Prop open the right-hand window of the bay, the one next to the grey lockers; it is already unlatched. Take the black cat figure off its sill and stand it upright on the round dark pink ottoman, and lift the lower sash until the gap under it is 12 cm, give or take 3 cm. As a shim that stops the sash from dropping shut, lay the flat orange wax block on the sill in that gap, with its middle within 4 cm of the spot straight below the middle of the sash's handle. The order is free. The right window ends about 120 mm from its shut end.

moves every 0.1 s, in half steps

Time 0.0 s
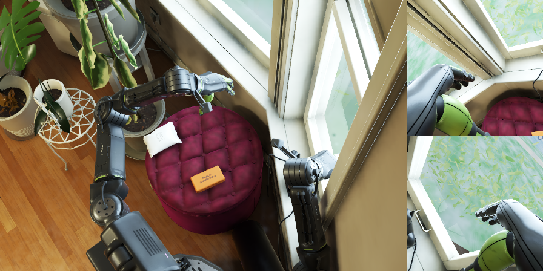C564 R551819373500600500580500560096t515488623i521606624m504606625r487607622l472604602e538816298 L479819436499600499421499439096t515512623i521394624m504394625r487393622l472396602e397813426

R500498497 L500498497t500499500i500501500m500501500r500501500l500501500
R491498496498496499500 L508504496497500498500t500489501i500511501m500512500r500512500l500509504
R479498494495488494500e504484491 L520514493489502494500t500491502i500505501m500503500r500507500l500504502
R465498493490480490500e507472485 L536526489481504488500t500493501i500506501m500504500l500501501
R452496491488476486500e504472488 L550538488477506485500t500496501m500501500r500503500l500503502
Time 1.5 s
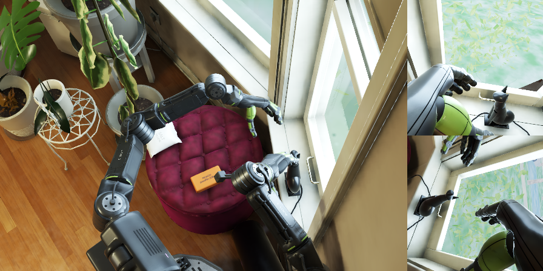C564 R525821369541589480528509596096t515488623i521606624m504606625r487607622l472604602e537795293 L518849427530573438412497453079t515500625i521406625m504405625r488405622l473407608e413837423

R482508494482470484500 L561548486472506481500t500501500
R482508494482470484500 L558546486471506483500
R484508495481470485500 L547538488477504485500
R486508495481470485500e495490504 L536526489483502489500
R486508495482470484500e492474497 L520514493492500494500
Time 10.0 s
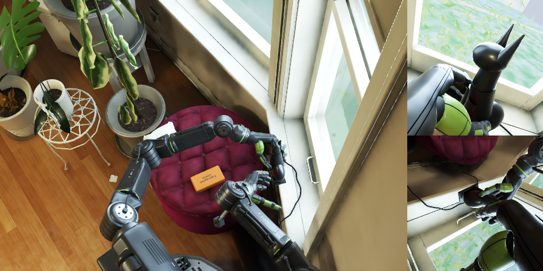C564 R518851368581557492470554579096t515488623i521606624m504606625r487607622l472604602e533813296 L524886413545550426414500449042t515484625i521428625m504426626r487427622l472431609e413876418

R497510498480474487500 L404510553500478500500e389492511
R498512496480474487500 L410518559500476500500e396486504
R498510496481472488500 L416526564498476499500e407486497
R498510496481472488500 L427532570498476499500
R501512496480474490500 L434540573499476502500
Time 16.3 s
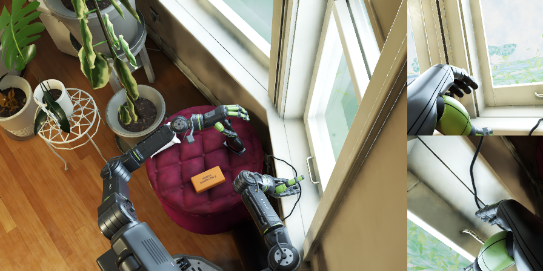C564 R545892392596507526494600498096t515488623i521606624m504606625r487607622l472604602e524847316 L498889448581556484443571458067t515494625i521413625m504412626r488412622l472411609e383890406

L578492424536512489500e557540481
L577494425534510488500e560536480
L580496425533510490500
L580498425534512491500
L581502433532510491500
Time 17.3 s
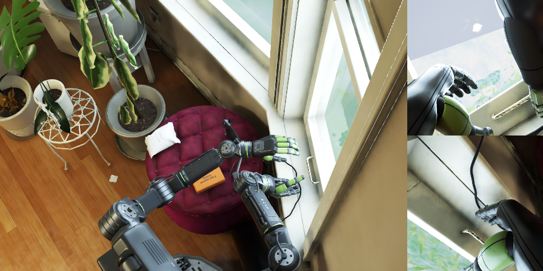C564 R545892392596507526493600498096t515488623i521606624m504606625r487607622l472604602e524847316 L540895420587550495450587503067t515494625i521413625m504412626r488412622l472411609e422904392

L528516496
L511506498
L501498498
hold
hold
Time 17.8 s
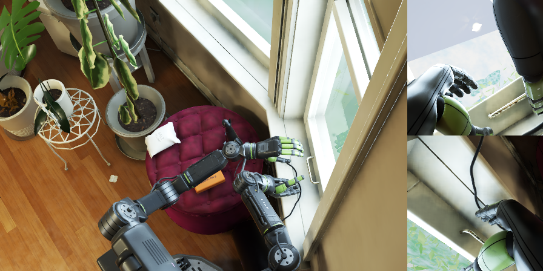C564 R545892392596507526494600498096t515488623i521606624m504606625r487607622l472604602e524847316 L543898420587550495450587503067t515494625i521413625m504412626r488412622l472411609e426904390

R511500506e497514500 L507504498t500488500i500512500m500512500r500512500l500511500
R522500511e495524504 L514510495
R526502515e493526502 L516510495t500489500i500511500m500512500r500512500l500509499
R526502515e493526500 L515510497t500490500i500513500m500513500r500512500l500509499
R525500514e491518506 L515510497t500491500i500508500m500506500r500510500l500510500
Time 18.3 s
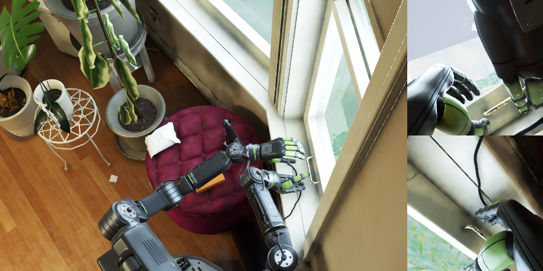C564 R551893396596507526493600498096t515488623i521606624m504606625r487607622l472604602e523852316 L547901419587550495450587503034t515479625i521430626m504430626r488429622l472426609e429904388

R525502514 L516512495t500491500i500506500m500506500r500506500l500506500
R525500514 L518510496t500497499i500504499m500503499r500503500l500504500
R524500511502498501500 L517508498t501488497i499509498m500507498
R522500507 L518508496t500496499i500503499m500502499
R524500505 L518508496t500489497i500504499m500502499
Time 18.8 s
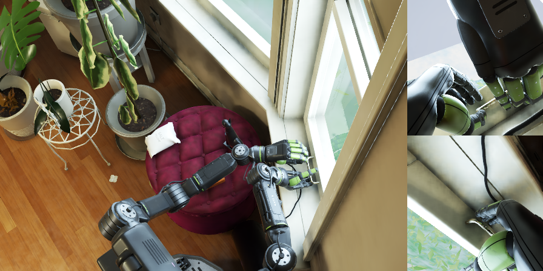C564 R557894399596507526493600498096t515488623i521606624m504606625r487607622l472604602e521853318 L551904419586550495450587503015t516468623i521439624m504436624r488434622l472432609e435902386

R522498504 L518508496t499502501i500498501m500499501
R520498503 L518508496t499505502i500497501m500499501
R512498501 L518508499i500496501
L517506498
R501496498 L510502497t500501500
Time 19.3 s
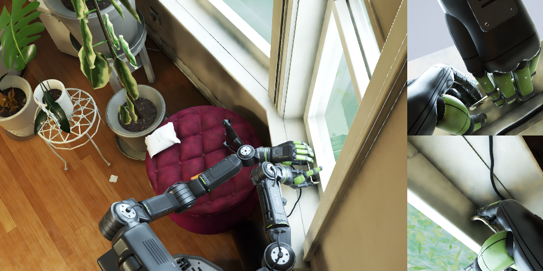C564 R561894400596507527493600498096t515488623i521607624m504606625r487607622l472604602e520853318 L557907418586550495450587503022t515472625i521435625m504435625r488434622l472432609e441900385

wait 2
Ri500498501
Lt500495500i500505500m500505500r500506500l500505500
hold
Ri499498501 Lt500495500i500505500m500506500r500506500l500505500
Lt500495500i500505500m500500499r500506500l500505500
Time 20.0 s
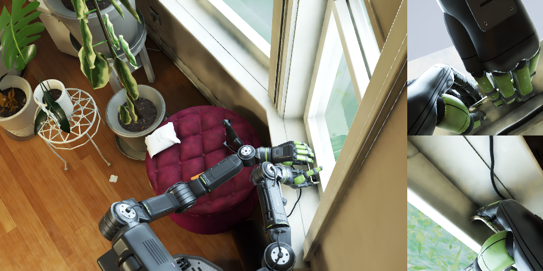C564 R561894400596507527493600498096t515488623i522607624m504606625r487607622l472604602e520853318 L557907418587550495450587503015t515468624i521439625m504437626r488439622l472436609e441900385

Lt500495500i500505500r500506500l500505500
Ri499497501 Lt500495500i500505500r500506500l500505500
Lt500495500i500506500r500505500l500505500
Lt500495500i500506500l500505500
Lt500498500i500502500r500500499l500502500
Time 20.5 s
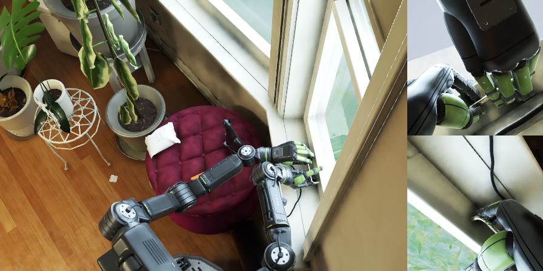C564 R561894400596507527493600498096t515488623i521606624m504606625r487607622l472604602e520853318 L557907418586550495450587503005t515460625i521445627m504436625r488448622l472445609e441900385

Lt501489496i499507497m500504499
Lt503477489i499514493m500507497
Ri500497501 Lt504470484i498518491m500509496
Lt504472485i498517492m500510496
R500488497 L501496498t504472485m500511496
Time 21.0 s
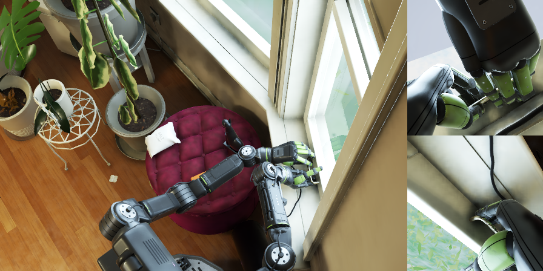C564 R561894400596507527493600498096t515488623i521606624m504606625r487607622l472604602e520853318 L557907418587550495451587503001t515458624i528448625m504437624r488447621l472445609e442899385

R500480497 L501496498m500510497
R501474498 L501496498t504471485
R500470500i499494502 L501494498
R500470500i498491503 L501488498i492516492
R502468501i497489504 L501480498
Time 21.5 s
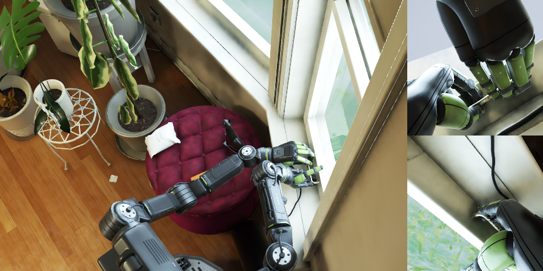C564 R561891400596508526492600497096t515488623i523613621m504608625r487610621l472604602e521852318 L557907418587549495451587503001t515459624i525449625m504437624r488447621l472445609e442899384

R500456503i497486505r500496501 L501466498
R499442502i496483506m500496501r501494502 L501450498t506470485i500513495e493488522
R499426502i496480507r501491503 L500430497t506468484i502510496m501507498
R499408502i495476509m501489502r502487504 L498412496t504466484i501512494
R497396500i494473509m501487502r502485505 L495394496
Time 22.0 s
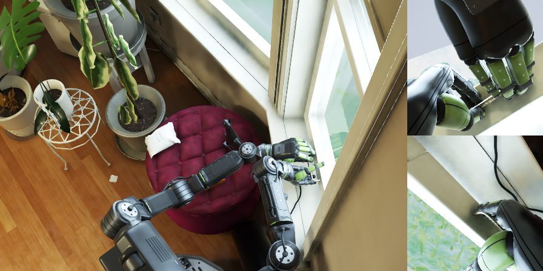C564 R562884400596509526492600496096t515488623i524618619m503615624r486616618l472604602e522848318 L558901419586551495449586503002t516463625i522452624m505441624r488447621l472445609e439899388

R499396502i494470509m501485502r502483505 L495392494
R499400502i494468509m501484502r502482505 L493400492t503464483i495509495
R498404499i494467509m501484502r502482505 L493410492
R498408499i494466508m501484502r502481504 L493414492
R500412500i494465508r502481504 L494418495i499511494
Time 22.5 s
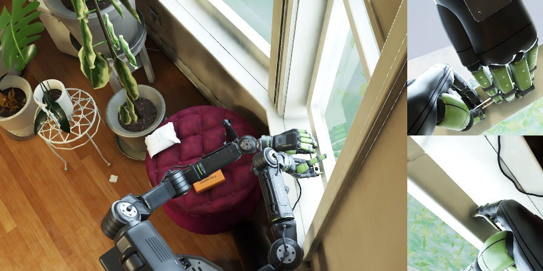C564 R561867400596509526492600496096t515488623i523611622m504608625r487609621l472604602e523839318 L558881419586550495450586502002t514465625i520452623m505444623r488447621l472445609e436894396

R500422500i494465507m501486502 L494430495
R500436500i494466507r502483503 L494442495
R502456501m502488501
R502474501m502490501r502484503
R502488501r502486503 L494486495
